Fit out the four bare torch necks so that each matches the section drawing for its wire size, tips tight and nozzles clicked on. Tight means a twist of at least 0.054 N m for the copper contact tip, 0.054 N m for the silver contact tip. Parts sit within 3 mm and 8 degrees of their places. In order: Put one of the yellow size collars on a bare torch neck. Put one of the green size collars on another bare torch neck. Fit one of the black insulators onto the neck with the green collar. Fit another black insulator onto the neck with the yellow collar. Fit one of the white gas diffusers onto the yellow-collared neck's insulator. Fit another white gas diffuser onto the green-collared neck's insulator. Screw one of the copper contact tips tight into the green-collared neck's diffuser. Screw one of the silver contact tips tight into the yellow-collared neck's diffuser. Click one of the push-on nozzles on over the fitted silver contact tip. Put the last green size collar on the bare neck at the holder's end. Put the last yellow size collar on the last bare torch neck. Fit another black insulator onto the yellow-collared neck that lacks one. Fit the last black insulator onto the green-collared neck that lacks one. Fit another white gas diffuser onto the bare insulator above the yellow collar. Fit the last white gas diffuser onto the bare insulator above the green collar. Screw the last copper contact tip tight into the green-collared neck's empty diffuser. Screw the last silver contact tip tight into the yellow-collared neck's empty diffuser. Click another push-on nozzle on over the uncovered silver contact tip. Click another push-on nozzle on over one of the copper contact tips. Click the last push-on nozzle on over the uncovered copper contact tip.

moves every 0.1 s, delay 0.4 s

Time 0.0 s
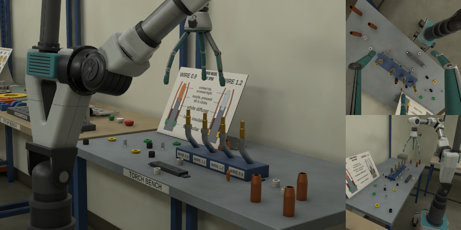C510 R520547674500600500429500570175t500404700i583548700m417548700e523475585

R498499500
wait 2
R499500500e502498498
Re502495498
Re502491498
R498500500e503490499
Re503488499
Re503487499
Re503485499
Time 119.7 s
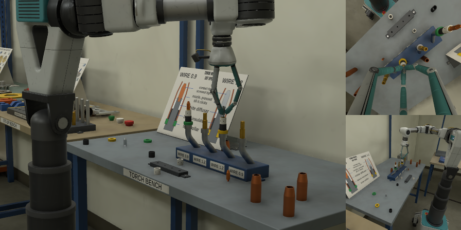C510 R541573690504600505557493582006t500492699i508505699m491505699e548492599

R497500502500565500500
R498500503500571500500
R498500503500572500500e501498511
R499500503500572500500
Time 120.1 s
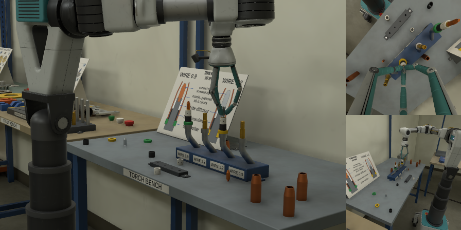C510 R541574690505600505569493572006t500492699i508505699m491505699e548492599

R500500503500572499500
R500500502500572499500
R500500502500572500500
R501500501500572500500e500499504
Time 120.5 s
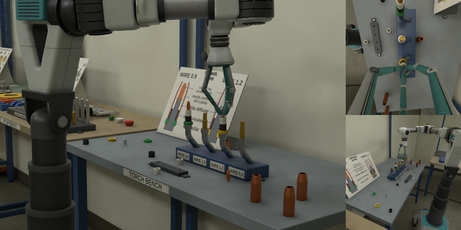C510 R541574690506600499600494494005t500493699i508505699m491505699e548491603

R501500501500572500500
R501500500500572500500
R501500500500572500500t500513495m520488490
R501500499500572500500
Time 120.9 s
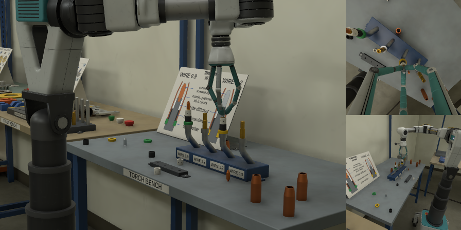C510 R541574691504600495558494419005t500493699i508505699m491505699e549492607

R501500499500572500500e499500491
R501500498500572500500
R500500498500572500500
R500500498500572500500
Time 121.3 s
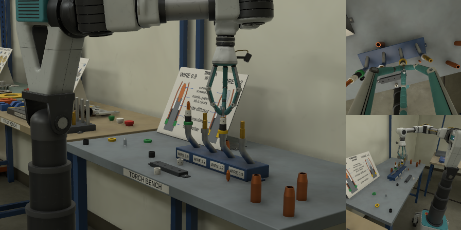C510 R542574691498600494474493404005t500493699i508505699m492505699e549492608

R499499498500572500500e498500486
R499498498500572500500
R498498498500572500500
R497497498500572500500
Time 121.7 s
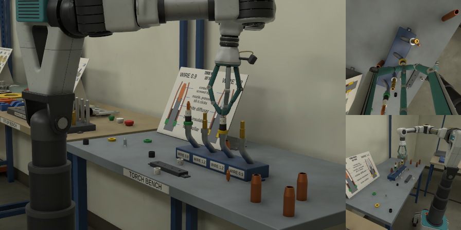C510 R542574691494600498409493459005t500493699i509505699m492505699e548492604

R497497498500572500500i479489490e498498488
R497496499500568500500
R497496499500548501500
hold
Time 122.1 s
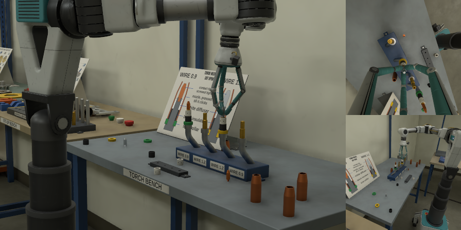C510 R542574690494600503411493545005t500492699i509505699m492505699e548492600

R498496500500508500500
hold
hold
hold
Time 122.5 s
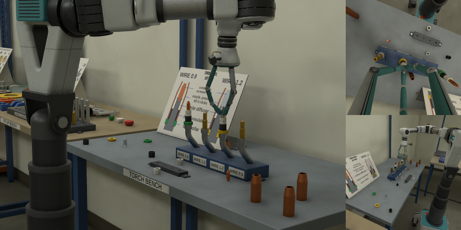C510 R542574690498600506463493593006t500492699i509505699m492505699e547491597

R498498500
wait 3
R498499500
hold
Ri479490490m519487490
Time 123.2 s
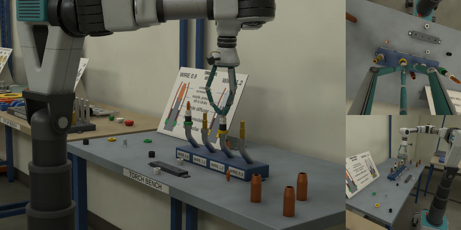C510 R542574690498600506466493594006t500492699i509505699m492505699e547491597

hold
Rt500512496i480490491m518488491
R499498500t500506498i490495496m509494496
R499497500t500500499i501500500m500501500
R499496500500499500500t500499500m499501500
Rt500499500i501501500m499501500
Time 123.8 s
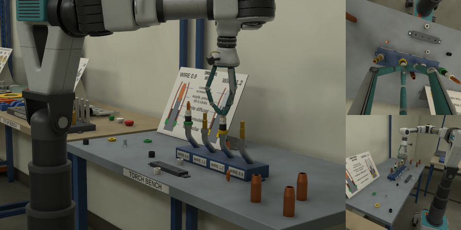C510 R542574690498600506466493594005t500492699i508505699m491505699e547491597

R498497500500484499500t500498500i501501500m499501500
R498499500501462497500t500497500i502501500m498501500
R498499500501442496500
R498499500500432496500t500497500e500500501
R499498501500429495500i501501500
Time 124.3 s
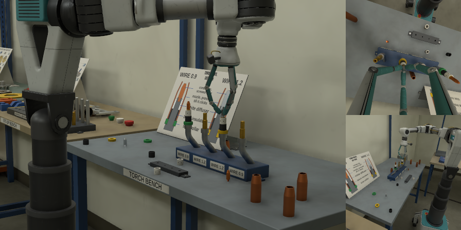C510 R542573690498600506464493593010t500490699i511506699m489506699e547491597

R499499501500429495500t500498500m499501500
R498499501501429496500
R498499500500428496500e500501500
R498499501500428496500
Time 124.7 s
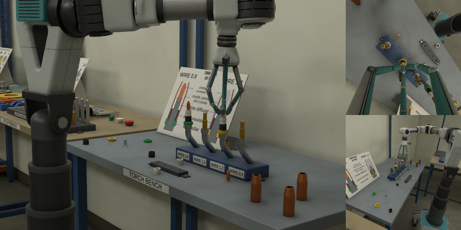C510 R542573690498600505413495549015t500486699i512507699m488507699e548492598

R498499501500428496500i501500500
R498499501500428497500
R499499500500428497500e500501499
R498499500500428497500
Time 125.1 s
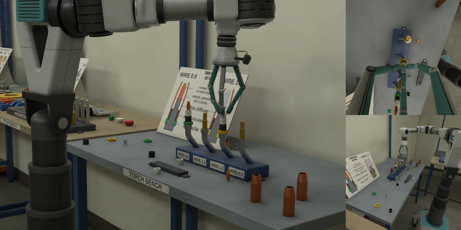C510 R542573690499600504407500464018t500485699i513508699m487508699e548492599

R498499501500429497500
R498499501500429498500
R499499501500428498500
R498499500500428498500
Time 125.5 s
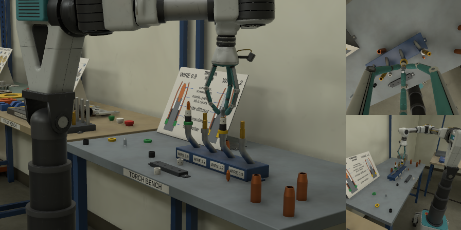C510 R542573690499600503469503405018t500485699i514508699m487508699e548492600

R498498500500428498500
R498498500500428498500
R499499500499428498500
R499499500499429499500
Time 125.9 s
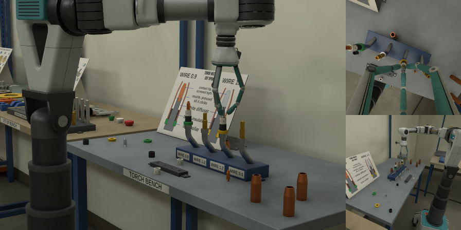C510 R542573691499600502554502416018t500485699i514508699m487508699e548493601

R498499501499429499500t500499500
R498499501499428499500t500503500i496498500m503498500
R498499500500428499500
R498498500500443500500m503498500
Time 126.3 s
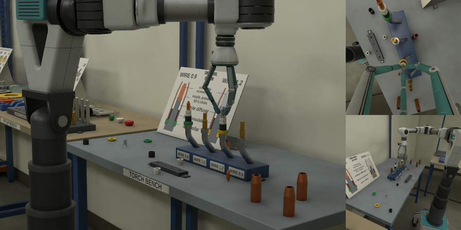C510 R542573690500600501599500489018t500485699i514508699m487508699e548494601

R498498500500468500500t500504500i496498500m503498500
Rm503498500
Rt500500501i496498500m503498500
R499499500t500503499i495497498m505497498
